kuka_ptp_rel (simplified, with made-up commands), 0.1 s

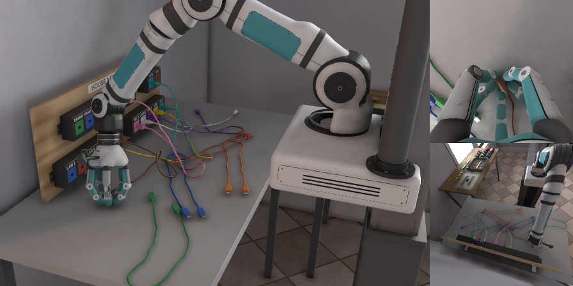R joints -1 57 86 26 47 48, 618 92 19, -13 32 -94, 37 -86 -35, 24, tips 0 -21 146, 18 -5 145, 11 16 145, -12 16 145, -17 -5 145. Torso joints 731. Base. Camera -2 1071 707, 29 -86 -41, -94 -33 3

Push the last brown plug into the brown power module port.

PTP_REL {A1 1.27, A2 1.24, A3 -1.48, A4 2.60, A5 2.60, A6 -1.59}
GRIP(21.6)
